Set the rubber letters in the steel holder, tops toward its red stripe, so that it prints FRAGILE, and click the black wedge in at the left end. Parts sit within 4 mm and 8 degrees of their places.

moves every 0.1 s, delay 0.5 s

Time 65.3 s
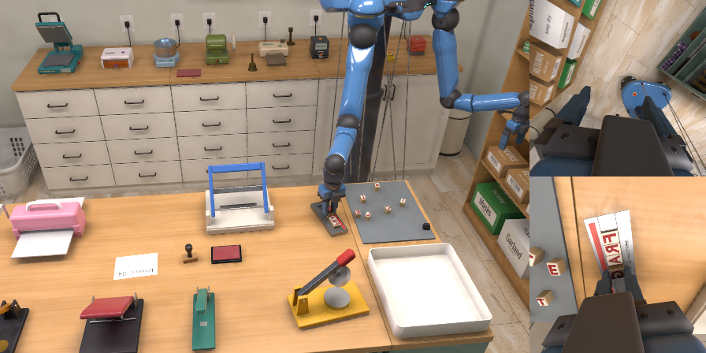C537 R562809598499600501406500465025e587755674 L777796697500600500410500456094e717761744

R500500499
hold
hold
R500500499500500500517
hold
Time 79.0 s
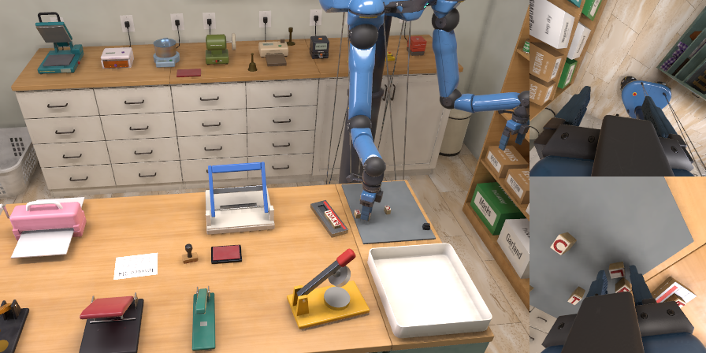C537 R599813599500600500457500410042e599758678 L777796697500600500410500456094e717761744

R500500500500500500460
hold
R500499500500500500461
R500499500
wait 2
R500498500
R500494500
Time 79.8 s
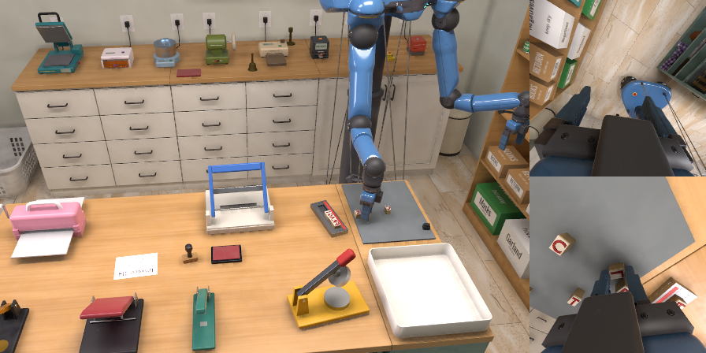C537 R599813599500600500457500410026e599758679 L777796697500600500410500456094e717761744

R500488500
R500482501
R496479502500503500500
R489478502500506500500
R478481504500512500500
R465486507500519500500
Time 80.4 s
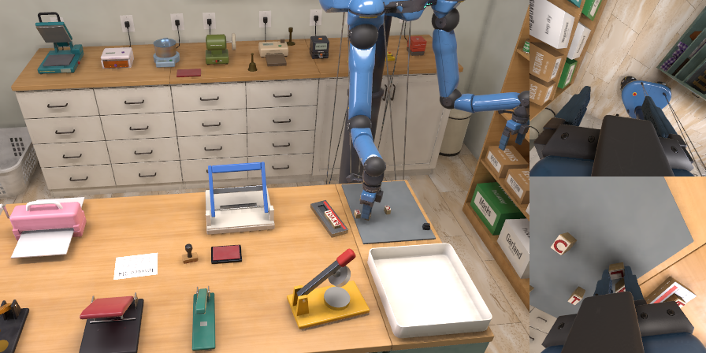C537 R599812599500600500457500410025e599758678 L777796697500600500410500456094e717761744

R454492509500525499500
R446497511500529500500
R445500511501530500500
R450500510501527500500
R461500508500521501500
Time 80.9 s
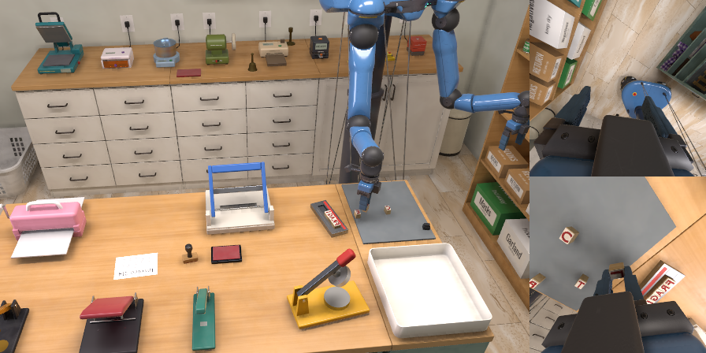C537 R594801600500600500449500414025e598758678 L777796697500600500410500456094e717761744

R474502505500514501500
R486504503500508501500
R494505501500504500500
R499507500
R500508500
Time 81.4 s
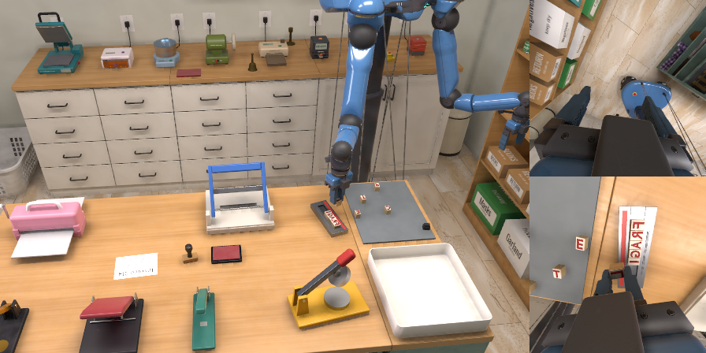C537 R567799605501600500413501451025e589758680 L777796697500600500410500456094e717761744

R500508500
R500506500
hold
hold
R500500500
